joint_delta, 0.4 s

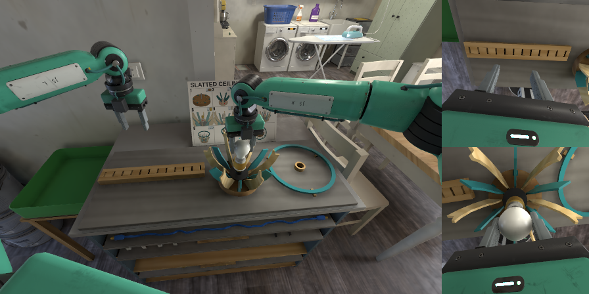R joints 101 8 -102 83 -78 81 -128, 594 64 181, 0 0 -100, 37 -93 0, 55. L joints 111 68 -102 104 -81 95 -133, 544 416 249, -1 0 -100, 20 -98 0, 58. Torso joints 666. Base. Head 14 42. Camera 137 23 603, 72 18 -68, 24 -97 0

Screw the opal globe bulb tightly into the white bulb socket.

R512494476497517482777496 L499499499499500499499500 B500500500
